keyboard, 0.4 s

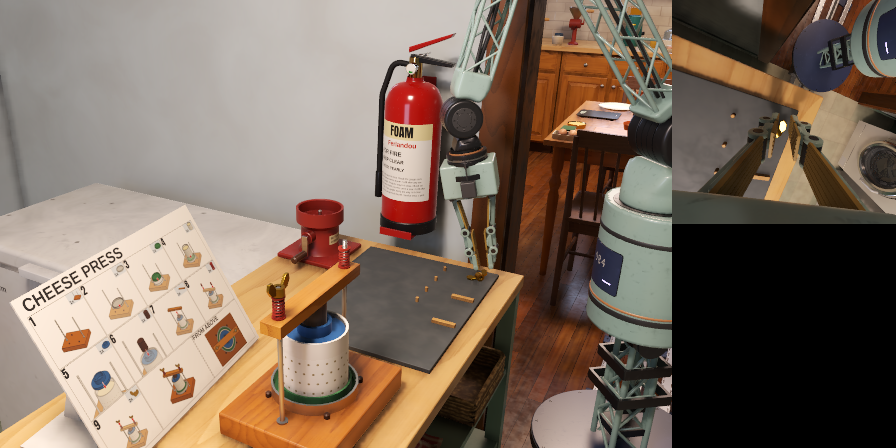R 348 656 1410, 22 97 -6, 94 -22 -27, 20. Base. Camera 1582, 0 38 93, 100 -1 0

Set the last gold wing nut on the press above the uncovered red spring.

> d2 f13 w1
